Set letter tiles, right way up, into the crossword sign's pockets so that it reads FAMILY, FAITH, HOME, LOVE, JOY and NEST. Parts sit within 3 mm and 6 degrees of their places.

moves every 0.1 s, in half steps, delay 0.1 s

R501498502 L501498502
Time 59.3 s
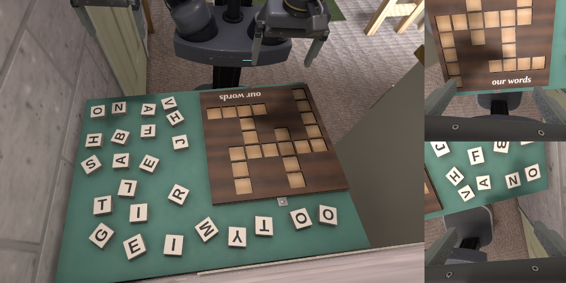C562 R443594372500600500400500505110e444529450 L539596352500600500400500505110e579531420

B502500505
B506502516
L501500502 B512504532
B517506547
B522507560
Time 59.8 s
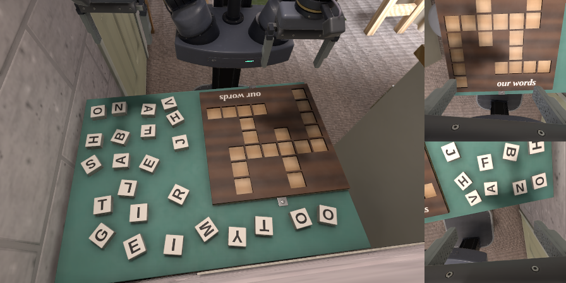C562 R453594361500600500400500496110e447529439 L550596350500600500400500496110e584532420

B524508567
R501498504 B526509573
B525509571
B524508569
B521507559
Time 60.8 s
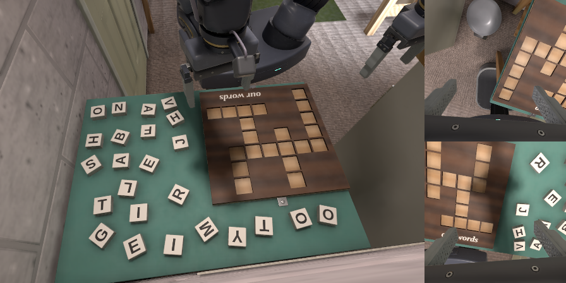C562 R504594327500600500408500461110e470529398 L599596349500600500408500462110e606531427

hold
hold
hold
hold
hold
R487512506500502500460 L517498504
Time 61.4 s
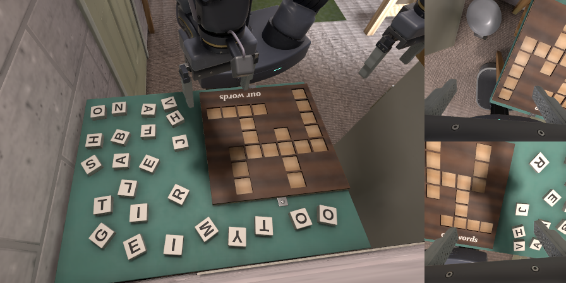C562 R503594327500600500408500462110e470529398 L599596349500600500408500462110e606532427

R472530510500506500460 L538500508
R447556515500510500460 L571500514
R426576520500514500500 L595500518
R413588523500516500460 L603498519
R408594524500516500465 L592498517
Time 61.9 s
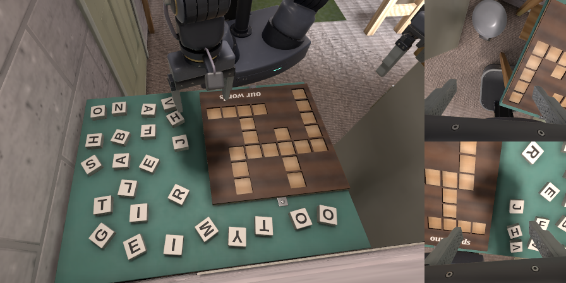C562 R491607330500600501405500469081e467529402 L614596351500600500408500462110e611532430

R408596524498516501500 L565500513
R408596524498516501500 L536500506
R405596524500518500500 L514500504
R408590524500516500500
R417574522498516501500
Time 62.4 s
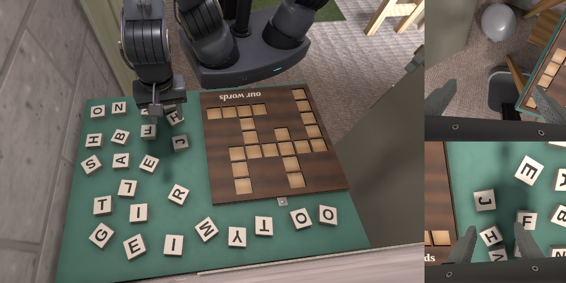C562 R467633336500600501401500484053e467530399 L627596353500600500408500462110e613533430

R430552519498512501500
R449544514498510501500
R471542509
R491526505500502500500
L501498502
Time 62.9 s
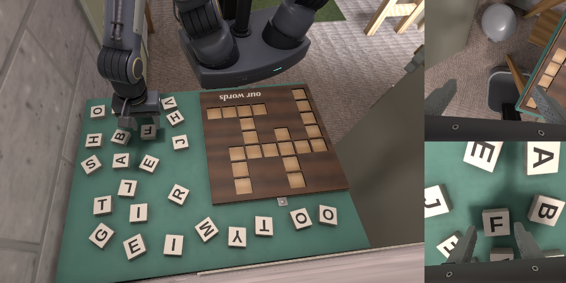C562 R453647339500600500400500492053e467532391 L627596353500600500408500462110e613533430

R501498502
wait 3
L500498503
R501496502
L501498504
hold
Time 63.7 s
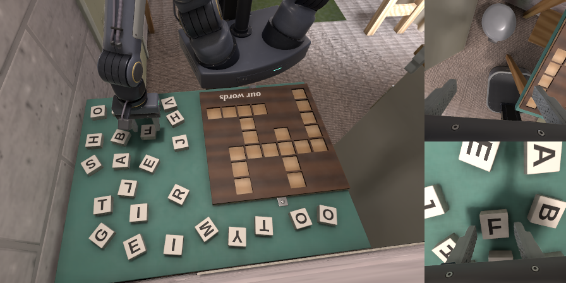C562 R453647339500600500400500493053e467532392 L627596353500600500408500462110e613533430

hold
hold
R501508502
R501518502
R501522502
R500518503500500500482
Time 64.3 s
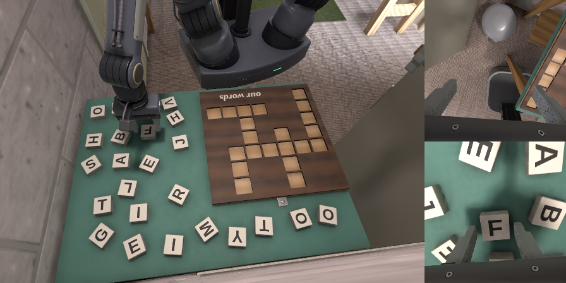C562 R453649339500600500400500492053e467532389 L627596353500600500408500462110e613533431

R500512503
R500508503
hold
hold
hold
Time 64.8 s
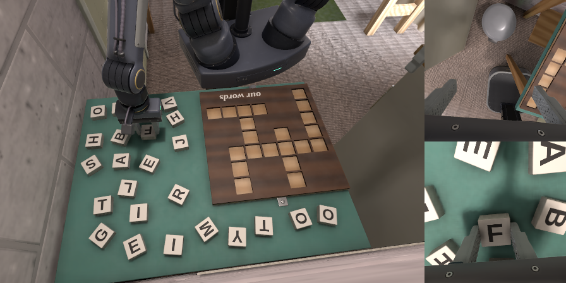C562 R453652339500600500400500492041e467533387 L627596354500600500408500462110e613533431

R500500500500500500492
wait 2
R500480503
R504458502
R518444500
R538444499
R574454496500498500500
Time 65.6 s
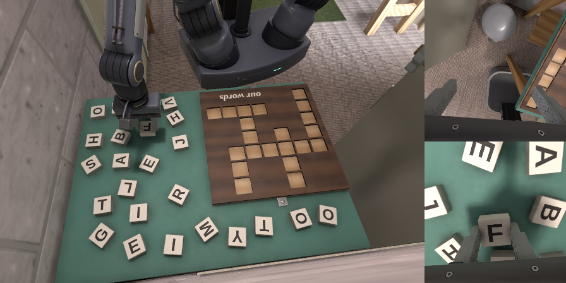C562 R456644339500600500400500493041e467530395 L627596354500600500408500462110e613533431

R607466495
R624482494
R629494493499498498500
R631498493
R634498493
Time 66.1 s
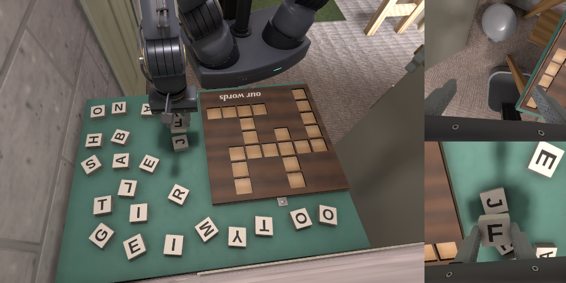C562 R485638336500600500400500491041e470530394 L627596353500600500408500462110e613533430

R633498492
R631500493500498500500
R631500493
R633498492
R630498491
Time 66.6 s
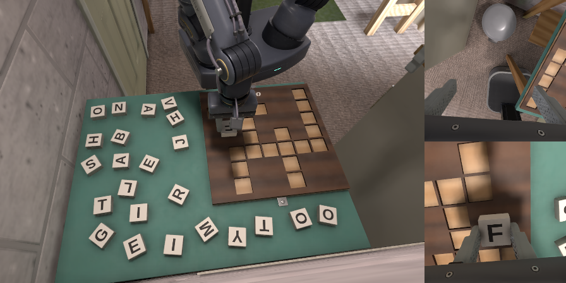C562 R519638333499600500401499490041e485531383 L627596353500600500408500462110e613533431

R631498493499498498500
R631500493
R631500493499498498500
R629500493
R629502493 L497498503
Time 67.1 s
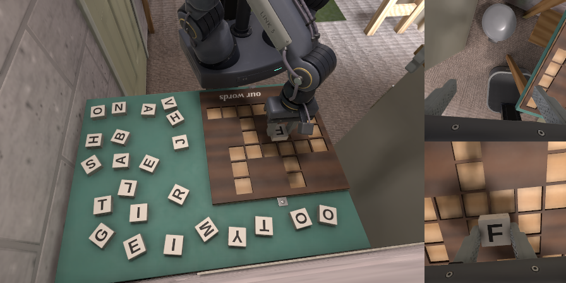C562 R554638331499600500401499489041e506537373 L627596353500600500408500462110e613533431

R616510493499498498500
R596516494
R566524495
R537528498
R513528500
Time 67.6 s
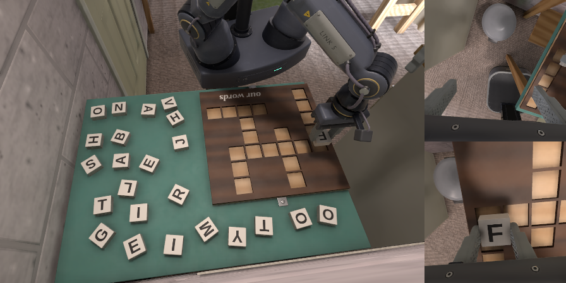C562 R579642329500600499401500488041e523546369 L627596354500600500408500462110e613533431

R500524500
R496514501
hold
R498498501
hold
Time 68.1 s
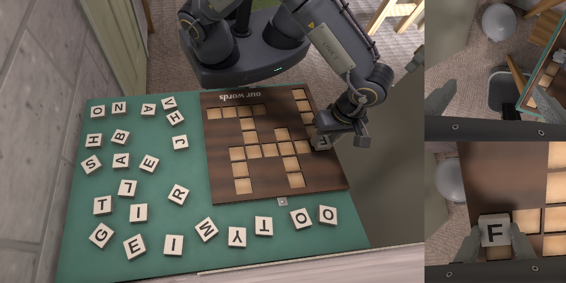C562 R580647328500600499401500488041e524548368 L627596354500600500408500462110e613533431

hold
hold
R496500501
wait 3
R498500501
R498504501
R498510501
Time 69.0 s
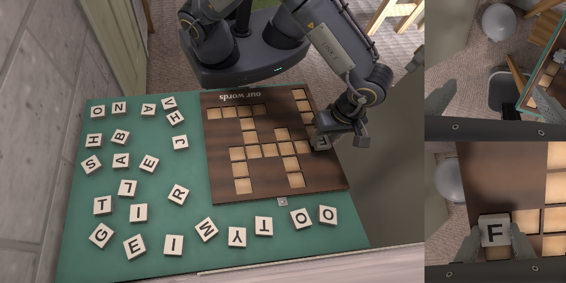C562 R579647328500600499401500488041e524548368 L627596354500600500408500462110e613533431

R498514501
hold
R497502503
hold
hold
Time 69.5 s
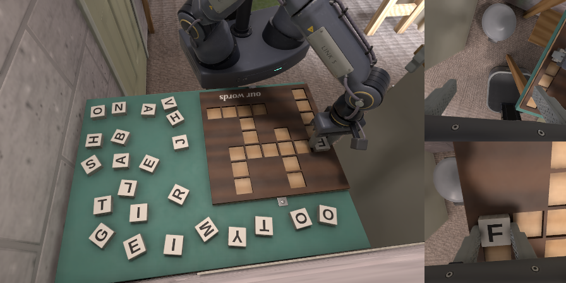C562 R579649328500600499401500488041e525548367 L627596354500600500408500462110e613533431

R498500501500500500512
hold
hold
hold
hold
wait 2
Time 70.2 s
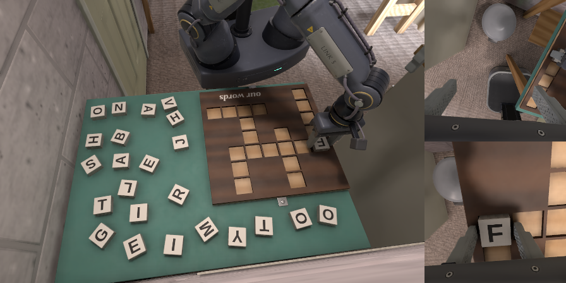C562 R579649328500600499401500488053e525549367 L627596354500600500408500462110e613533431

hold
R498480501
R499464498
R499458486499502498500
R496466467497506500500
R491472432492512499500
